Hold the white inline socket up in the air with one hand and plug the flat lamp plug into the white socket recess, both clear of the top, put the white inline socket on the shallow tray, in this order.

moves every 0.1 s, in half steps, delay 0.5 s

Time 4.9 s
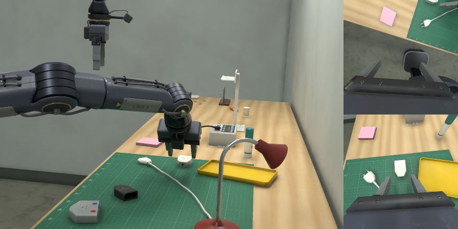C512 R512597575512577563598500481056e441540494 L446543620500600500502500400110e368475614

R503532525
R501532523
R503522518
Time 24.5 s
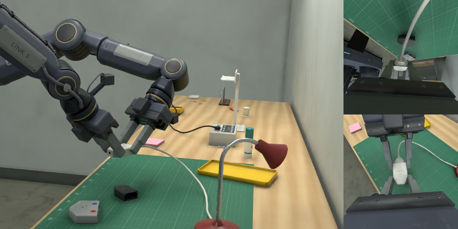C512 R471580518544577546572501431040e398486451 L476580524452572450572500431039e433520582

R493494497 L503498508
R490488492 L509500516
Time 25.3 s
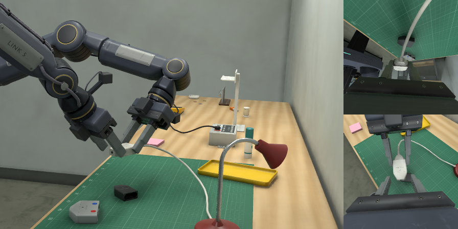C512 R469578516544577546572501431056e395485449 L478580527452573451571500430039e434521582

R439478454 L469494606506574484500
R442486458 L477494601510578486500
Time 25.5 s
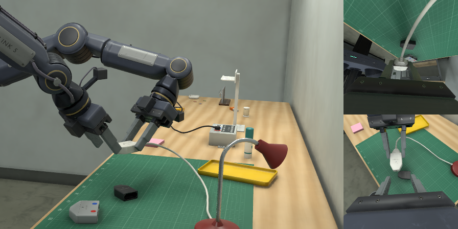C512 R466575513544577546572500431056e389484447 L479580534450574455565498424039e434522584

R457492469 L489494590512580489500
R471496479 L499494586513582494500
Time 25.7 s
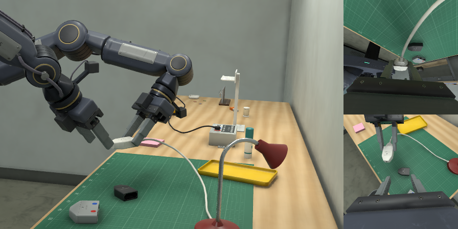C512 R461571508544577546572500431056e381482445 L475580545447577465549495413039e433518587

R484498491 L513494579514582500500
L524494566516582506500
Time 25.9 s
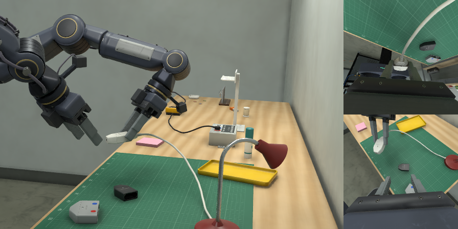C512 R455569503544577546572500431056e372480444 L472579556444581481525494403039e431515589

R497498499 L536494555517582510500
L546492546516580513500
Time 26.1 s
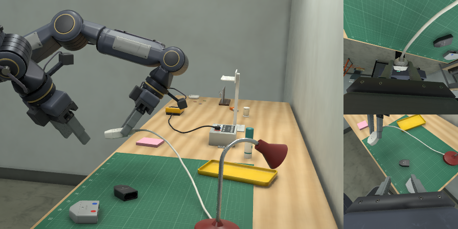C512 R450568500544577546572500431056e365478446 L471579565445584499497497400039e430512588

L563492539515580514500
L577494530515580514500
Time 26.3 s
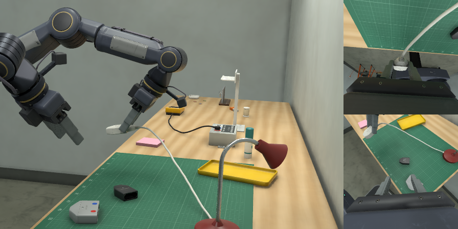C512 R449568499544577546572500431056e363477448 L472578573448584518469501405039e429512586

L592496524512582514500
L605498518510584510500
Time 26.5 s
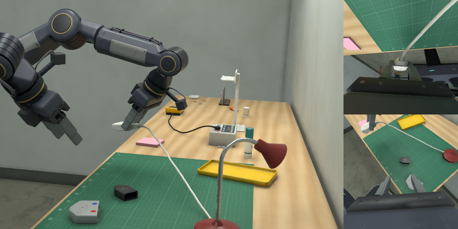C512 R449568499544577546572501431056e363477448 L476578579453580537443505418039e430514582

L614498514506584505500
L618498509506584501500
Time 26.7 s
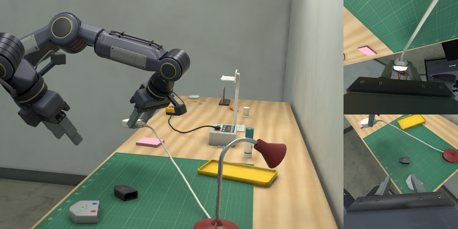C512 R449568498544577546572501431056e363477448 L482577583462576553422505438039e432517577

L613500502503582498500
L609504493502582499500
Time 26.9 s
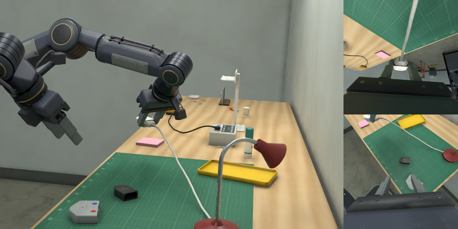C512 R449568498544577546572501431056e363477448 L491577585475571565408502462039e433521573

L601508481499582498500e497482531
L593512470499582498500e498482536
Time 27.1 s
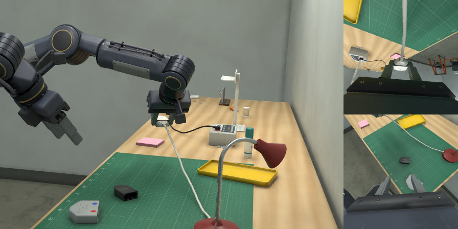C512 R449568498544577546572501431056e363477448 L503577587493569572400500491039e434523571

L583518455501582497500e497484538
R496498501 L571524444499578496500e500492532
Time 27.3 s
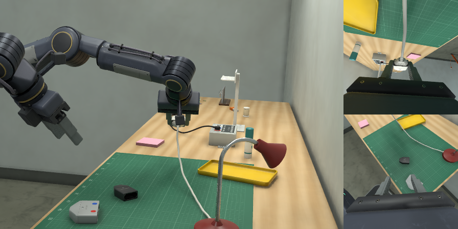C512 R449568498544577546572501431056e363477448 L514577587513568572402499519039e433523571

L553538444498566497500e504506527
L536552453496550498500
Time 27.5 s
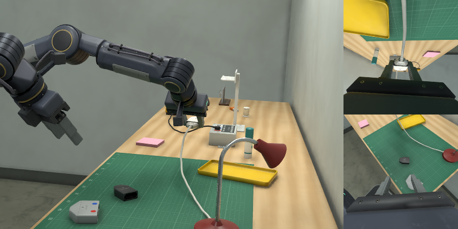C512 R449568498544577546572501431056e363477448 L525577586533568566411499545039e433522573

L519566468497532499500
L509572482499516498500
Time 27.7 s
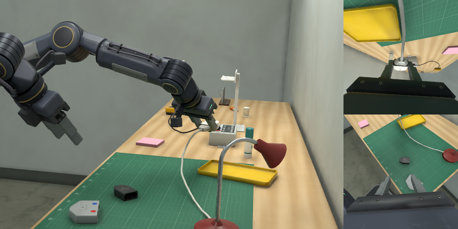C512 R449568498544577546572501431056e363477448 L534579582550567555428498569039e433520577

L503556493
L497536499
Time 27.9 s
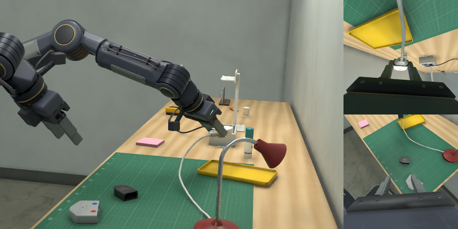C512 R448568498544577546572501431056e363477448 L540583576562567541446498584039e433520579

L497514502
L496506501
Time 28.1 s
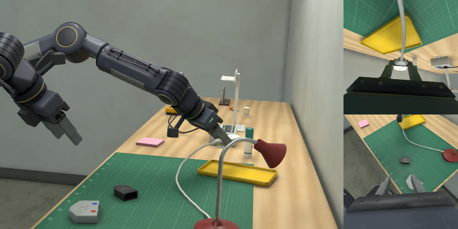C512 R448568498544577546572501431056e363477448 L543589573567567532457499590039e434523580

hold
hold
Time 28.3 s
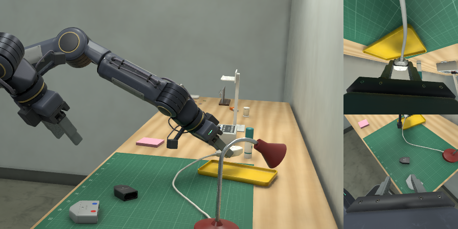C512 R448568498544577546572501431056e363477448 L543596572568566531459499591039e436526579

hold
L498506501501500497500
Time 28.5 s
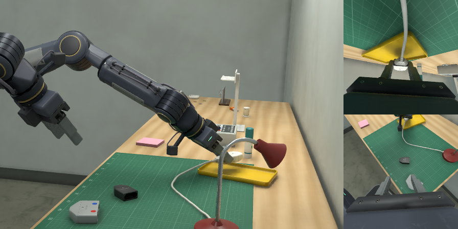C512 R448568498544577546572501431056e363477448 L543598572568566531459499591039e436527579

L497514499501500494500
L497522499504500492500
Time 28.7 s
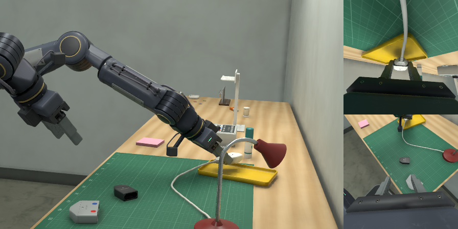C512 R448568498544577546572501431056e363477448 L543598572568566531459499591039e436527579

L497520499504500492500
L496516501503500493500
L497510499
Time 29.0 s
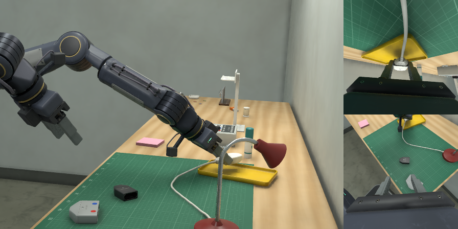C512 R448568498544577546572501431056e363477448 L543599572568566531459500591039e436527579

hold
hold
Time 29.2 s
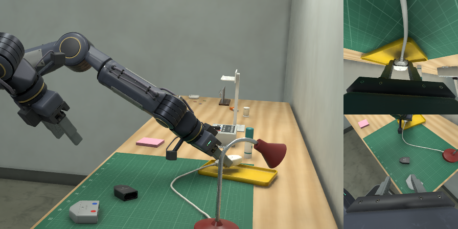C512 R448568498544577546572501431056e363477448 L543601572570564532459500591039e436528578

hold
hold
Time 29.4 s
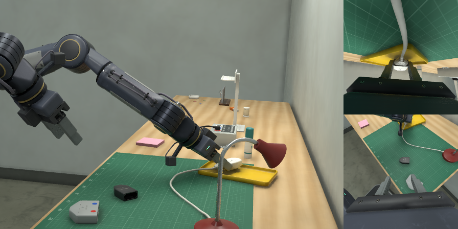C512 R448568498544577546572501431056e363477448 L543603572572562532459499591039e436529576

L497500502500500500513
hold
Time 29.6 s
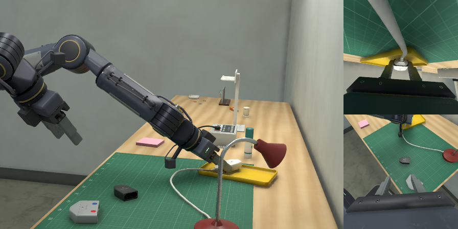C512 R448568498544577546572501431056e363477448 L543604572572562532459500591039e436529576

hold
hold
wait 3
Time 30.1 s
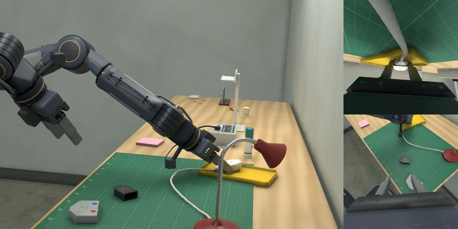C512 R448568498544577546572501431056e363477448 L543604572572562532459500591039e436529576

hold
L497488499
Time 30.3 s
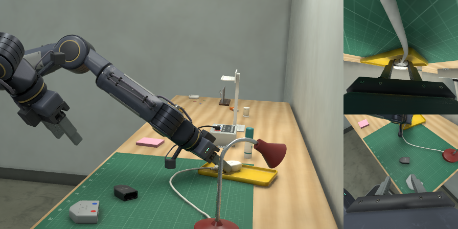C512 R448568498544577546572501431056e363477448 L543604572572562532459500591052e436529576

L496478501
L488458501
L481444504
L471430503
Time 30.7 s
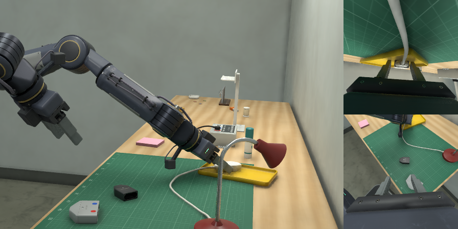C512 R448568498544577546572501431056e363477448 L543604572572562532459500591052e436529576

L462428505
L456428504
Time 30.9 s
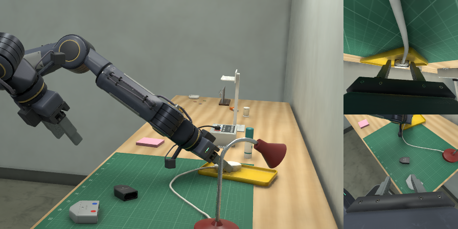C512 R448568498544577546572501431056e363477448 L543602571572562532459500591052e436528576

L457438505
L466454504e478460518
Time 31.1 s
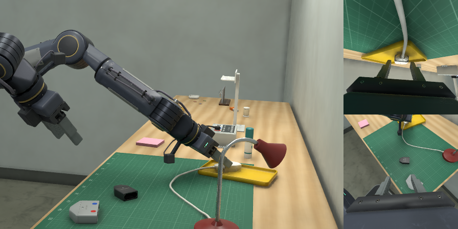C512 R448568498544577546572501431056e363477448 L541597572572561532459500591052e434523577

L478470503
L488486504
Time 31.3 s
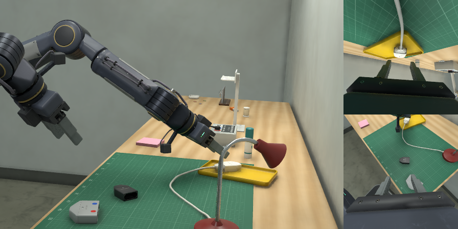C512 R448568498544577546572501431056e363477448 L537589572572561532459500591052e431515578

hold
hold
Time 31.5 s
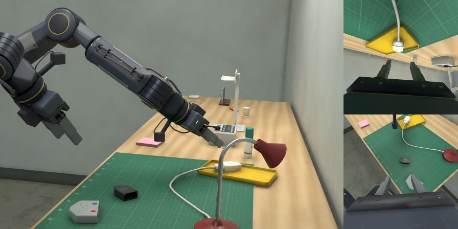C512 R448568498544577546572501431056e363477448 L533583572572561532459500591052e427509580

hold
hold
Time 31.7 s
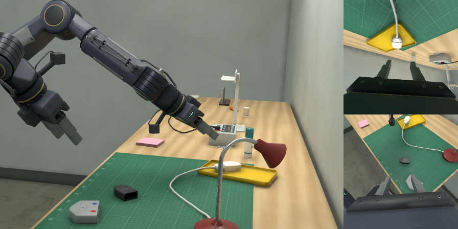C512 R448568498544577546572501431056e363477448 L531580573572562532459500591052e425506582

hold
hold
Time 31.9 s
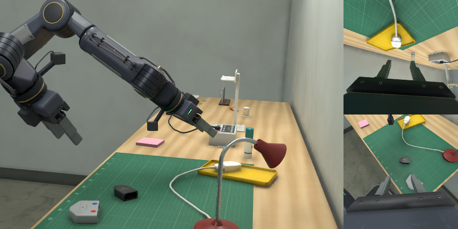C512 R448568498544577546572501431056e363477448 L530579573572562532459500591052e425505582

hold
hold
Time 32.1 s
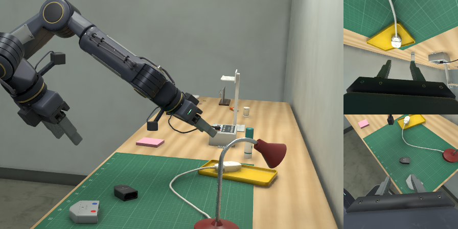C512 R448568498544577546572501431056e363477448 L530579573572562532459500591052e425505582

hold
hold
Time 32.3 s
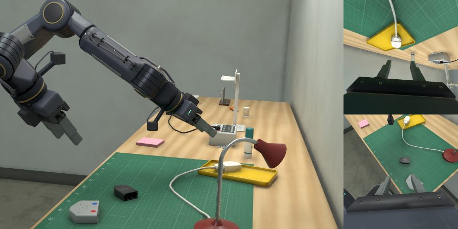C512 R448568498544577546572501431056e363477448 L530579573572562532459500591052e425505582

hold
hold
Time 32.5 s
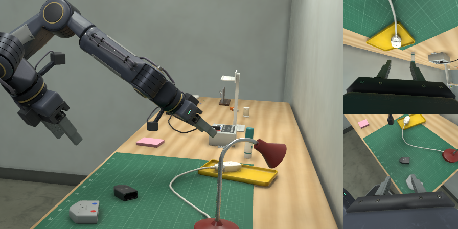C512 R448568498544577546572501431056e363477448 L530579573572562532459500591052e425505582

hold
hold
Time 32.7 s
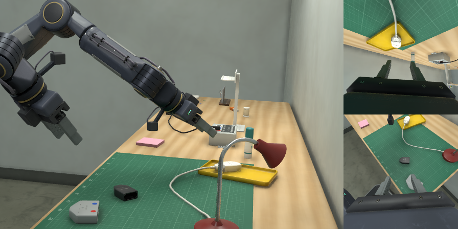C512 R448568498544577546572501431056e363477448 L530579573572562532459500591052e425505582

done
